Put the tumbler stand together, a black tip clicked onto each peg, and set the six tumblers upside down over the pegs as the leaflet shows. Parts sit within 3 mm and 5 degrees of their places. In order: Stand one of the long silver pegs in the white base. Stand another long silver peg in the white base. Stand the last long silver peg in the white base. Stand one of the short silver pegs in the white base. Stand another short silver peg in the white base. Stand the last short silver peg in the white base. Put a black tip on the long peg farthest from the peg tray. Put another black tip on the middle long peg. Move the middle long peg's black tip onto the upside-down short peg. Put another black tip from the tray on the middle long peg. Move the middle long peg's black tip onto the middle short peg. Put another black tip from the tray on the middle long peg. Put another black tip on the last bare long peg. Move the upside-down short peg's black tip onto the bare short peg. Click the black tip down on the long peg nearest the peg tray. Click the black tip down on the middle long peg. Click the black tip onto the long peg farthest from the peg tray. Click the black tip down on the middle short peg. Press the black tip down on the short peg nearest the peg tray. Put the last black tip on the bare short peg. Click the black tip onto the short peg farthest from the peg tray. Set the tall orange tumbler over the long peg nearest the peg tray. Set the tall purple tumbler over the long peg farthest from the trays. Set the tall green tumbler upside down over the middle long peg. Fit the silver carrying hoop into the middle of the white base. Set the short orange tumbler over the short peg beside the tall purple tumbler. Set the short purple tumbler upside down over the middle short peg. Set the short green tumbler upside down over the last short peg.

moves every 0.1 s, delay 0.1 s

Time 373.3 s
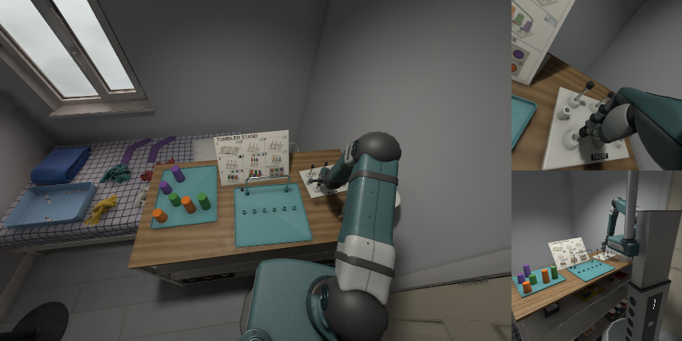C552 R590712394502600508531492595000t515541624i524548625m506548625e572581327

Rt501506498m500499499
hold
hold
Rt501507497
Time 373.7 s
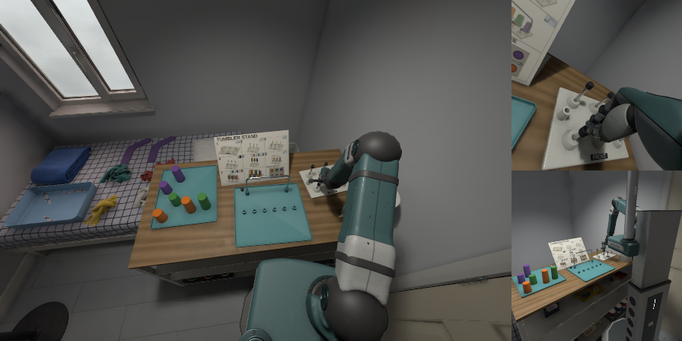C552 R589712394502600508531492595000t515541624i523547625m506549624e572581327

Rt501504499i500501500m500499500
Rm500499500
R500500496502500499500t500504499i501502500m500499500
R501498488504501498500t500504499m500500499
R502499482507501498500t500503499m500500499
R503502478509502497500i501502500m499500500
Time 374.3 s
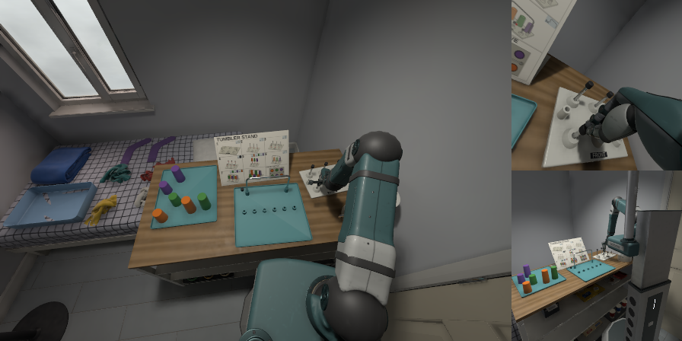C552 R590711392504599511531489594000t515540624i523547625m506549625e572581326

R503505480509502497500m500499500
R502506485507501497500m500499500
R502506491
R502504495502501499500
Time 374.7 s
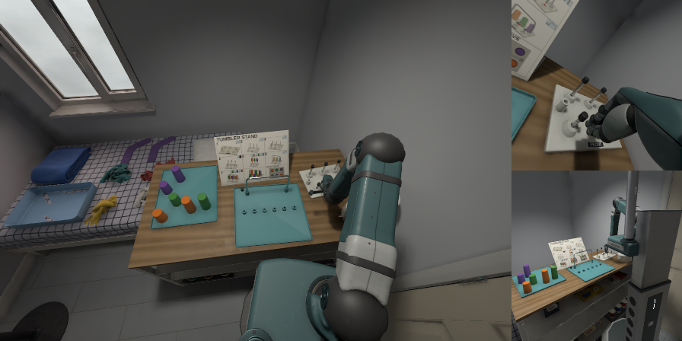C552 R591713384508597522532476592000t514540624i524547625m506549625e574582327

R501503497
hold
hold
Ri500503501
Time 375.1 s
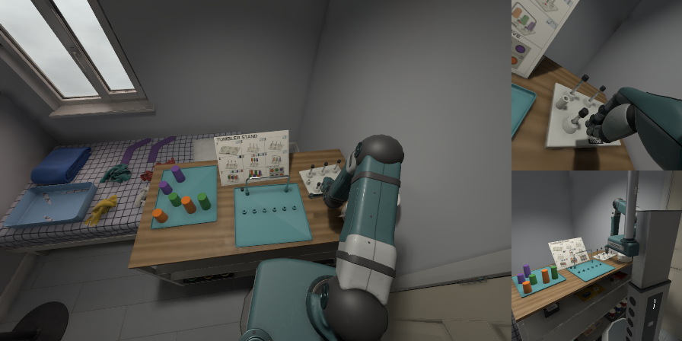C552 R591714383509597524533474591000t514540624i524548625m506549625e575584327

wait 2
Ri501501500
R500499501499500500500t500503499i501503501
R499497506496499501500t500498499i502507501m500505500
R498494513493499503500t500489500i501515501m500514501
